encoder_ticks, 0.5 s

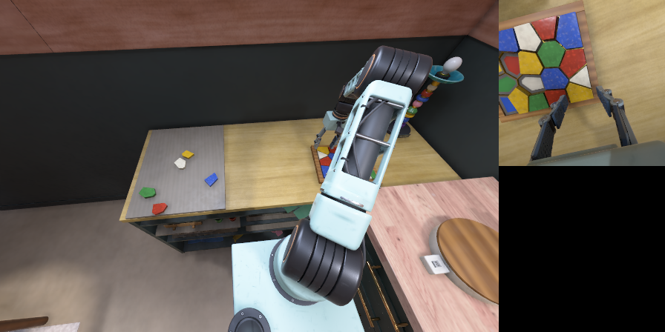R joints 33 56 4 74 -4 51 -23, 551 -306 887, 0 1 -100, 9 100 1, 68. Torso joints 415. Base. Head -6 54. Camera -8 127 1541, 58 -6 -81, -10 -100 0
2421,2680,2092,2896,2006,2623,1782,68,415,0,0,2048,1983,2666

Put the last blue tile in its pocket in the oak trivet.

2345,2567,2102,3093,1997,2536,1825,68,415,0,0,2048,1982,2665
